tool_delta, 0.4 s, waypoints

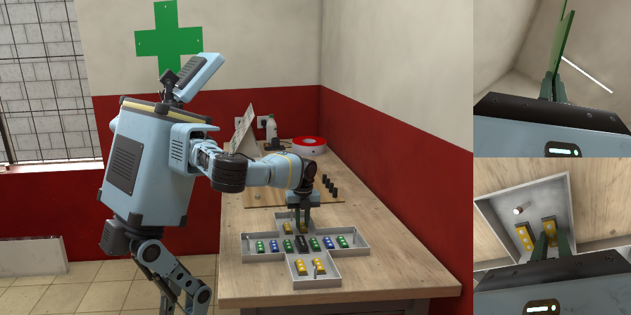R 201 612 1061, 0 100 -1, 100 0 4, 19. L -327 158 1827, 3 -100 7, -32 -8 -94, 4. Base. Camera 635, -1 32 95, 100 5 0

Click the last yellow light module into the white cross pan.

R501500515500500500481 L500500501500500500496 B500500500
